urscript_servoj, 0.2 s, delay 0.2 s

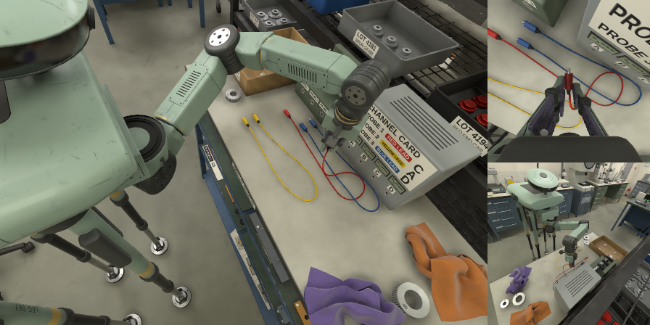R joints -31 109 72 101 78 105 82, 688 -165 90, 16 8 -98, 42 -91 -1, 13. Torso joints 553. Base. Camera 223 -391 651, 33 44 -84, 85 -52 6
servoj([-0.5423, 1.9103, 1.2623, 1.7696, 1.3540, 1.8253, 1.4325])
rq_move(228)
set_torso([0.553])
set_base([0.000, 0.000, 0.0000])

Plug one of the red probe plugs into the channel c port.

servoj([-0.3392, 1.8722, 1.2997, 1.7446, 1.4331, 1.7416, 1.7514])
rq_move(255)
